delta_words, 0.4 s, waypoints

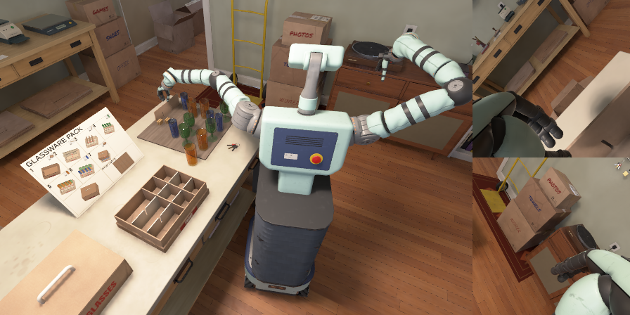R 657 614 1138, 0 100 0, 15 0 99, 81, tips 13 -10 103, 18 89 104, 3 90 105. L -428 878 1352, 1 100 -1, 88 -1 -47, 14, tips 13 -26 104, 18 -53 105, 4 -52 105. Base. Camera 1768, -1 71 70, 100 1 0

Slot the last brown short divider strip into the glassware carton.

R right 1 near 1 tipaway 0 L left 1 down 3 away 2 tipaway 0 open 1t500501500m500501500 B500500499
